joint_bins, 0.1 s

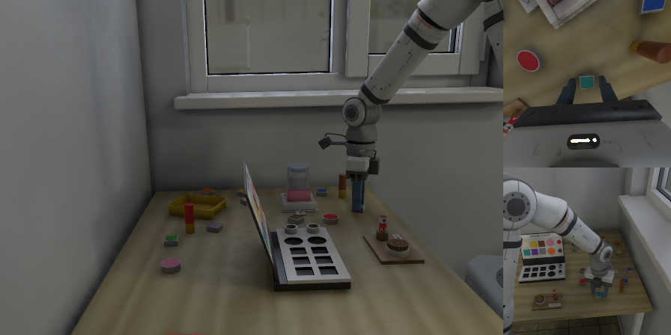R joints 46 17 124 0 40 -29, 350 -298 22, 0 0 -100, -28 -96 0, 44. Torso joints 324. Base. Camera 507 720 377, 10 -96 -25, -100 -10 -2

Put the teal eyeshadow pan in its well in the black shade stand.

128 128 128 128 128 128 56 128 128 128 128
